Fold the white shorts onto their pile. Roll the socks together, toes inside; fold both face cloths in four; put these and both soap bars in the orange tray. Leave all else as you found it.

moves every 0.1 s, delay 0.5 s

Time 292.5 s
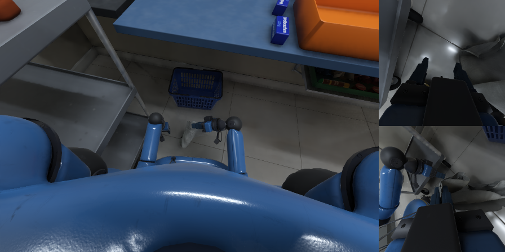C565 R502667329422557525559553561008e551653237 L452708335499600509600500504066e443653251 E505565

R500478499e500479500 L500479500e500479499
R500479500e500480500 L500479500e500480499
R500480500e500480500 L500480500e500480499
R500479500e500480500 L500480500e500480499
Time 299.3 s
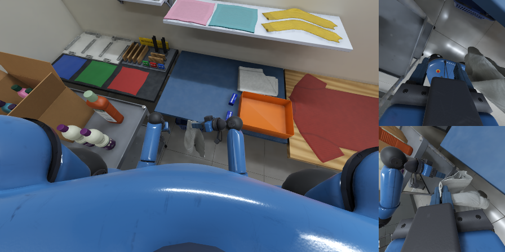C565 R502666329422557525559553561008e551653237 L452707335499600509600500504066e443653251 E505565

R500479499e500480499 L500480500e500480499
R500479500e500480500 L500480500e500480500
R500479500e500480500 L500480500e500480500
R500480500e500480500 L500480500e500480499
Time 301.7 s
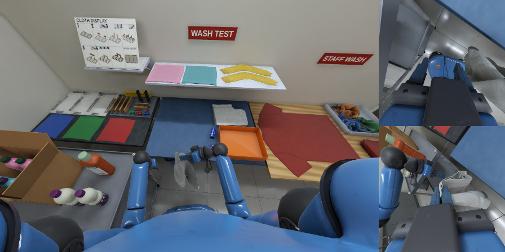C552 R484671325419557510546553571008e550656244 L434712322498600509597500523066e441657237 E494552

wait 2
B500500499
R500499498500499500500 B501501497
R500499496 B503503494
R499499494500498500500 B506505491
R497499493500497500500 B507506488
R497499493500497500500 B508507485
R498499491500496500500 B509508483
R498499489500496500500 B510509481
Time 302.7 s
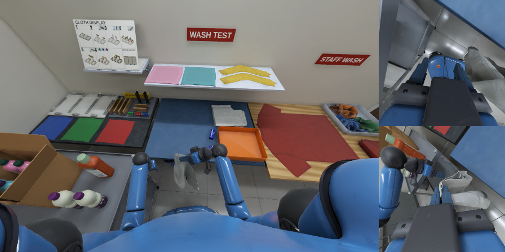C552 R484671325419557509546553571008e549656244 L434712322498600509597500523066e441657237 E494552

R498500488500496500500 B511510480
R498500487500496501500 B511510479
R497499488500495501500 B511510479
R498499488500495500500 B511510479
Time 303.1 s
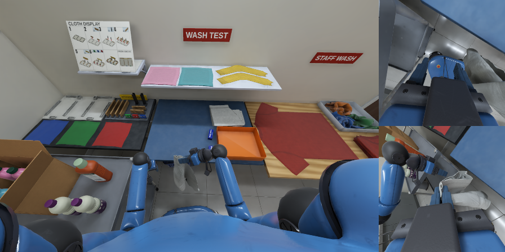C552 R483671322418557507543553573008e550656243 L434712322498600509597500523066e441657237 E494552

R499499489500496500500 B511509480
R499499489500496500500 B510509481
R500499490500497500500 B509508483
R500499491500497500500 B508507485
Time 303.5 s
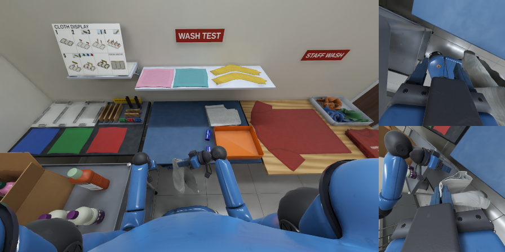C552 R482671317418557502538553575008e551656241 L434712322498600509597500523066e441657237 E494552

R500499492500497500500 L500499499 B507505488
R500499494 B505504491
R500499496500499500500 B503503493
hold
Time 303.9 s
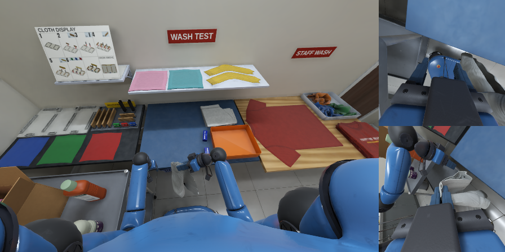C552 R481671312418557496533553578008e551656239 L434712322498600509597500523066e441657237 E494552

hold
hold
hold
hold
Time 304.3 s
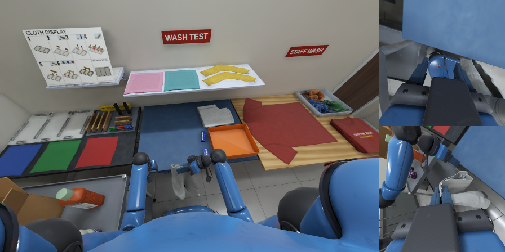C552 R481671308418557493531553579008e552656238 L434712322498600509597500523066e441657237 E494552

hold
hold
hold
hold
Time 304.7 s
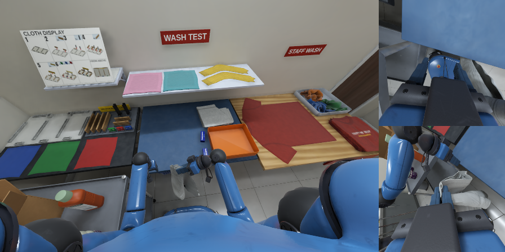C552 R481671308418557493531553579008e552656238 L434712322498600509597500523066e441657237 E494552

hold
hold
hold
hold
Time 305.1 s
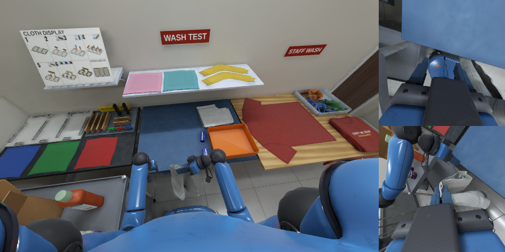C552 R481671308418557493531553579008e552656238 L434712322498600509597500523066e441657237 E494552

hold
R501496499501499501500 L500498501500497498500
R501492499502499501500 L500496502501495496500
R501488500503498502500 L500494503501492494500
R502485501504498503500 L500492503501489492503
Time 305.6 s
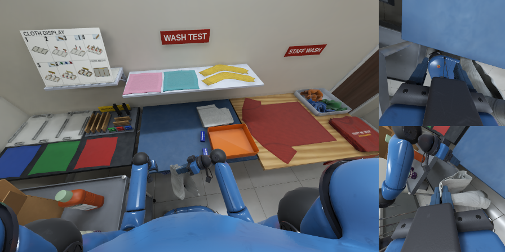C552 R481671308418557493531553579008e552656238 L434712322498600509597500523066e441657237 E494552

R502483501504498503500 L500490505502488491500
R502482500504497503500 L499490506502488490500
R502481501505497503500 L499489506502487490500
R502481501505497503500 L499487506502487490503
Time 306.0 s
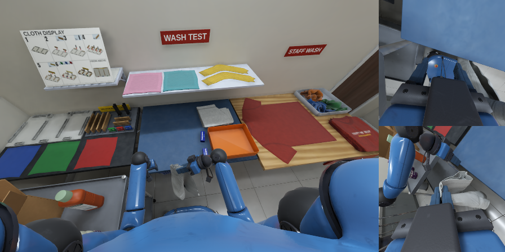C552 R481669308418557493529552580008e552656238 L434711323502600509596496528066e441657237 E494552

R502481501504497503500 L499487506501487490500
R502481501504497503500 L499487506501487490500
R502481501505497503500 L499486506502487490500
R501481502505497503500 L499486506502487490500
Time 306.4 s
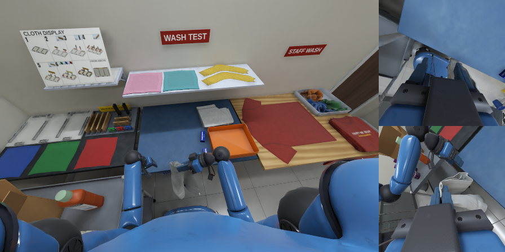C552 R482662308416553494524548584008e551656239 L434707325514598513587482545069e441657239 E494552

R501481502505497503500 L499485506502487490500
R501481501504497503500 L499485507502488491503
R501481502504497503500 L498485507502488491500
R501481502505497504500 L498484507502487490500
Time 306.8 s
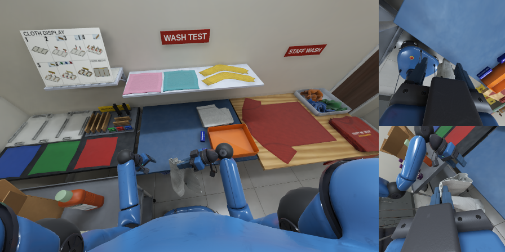C552 R483654309414550494518543588008e550656241 L433701328526595519572468561069e441657240 E494552

R501481502505497504500 L498483507501487490500
R501481502504497503500 L498483507501487490500
R501481503504498503500 L497483508502487490500
R500481503505498503500 L497482508502487490500
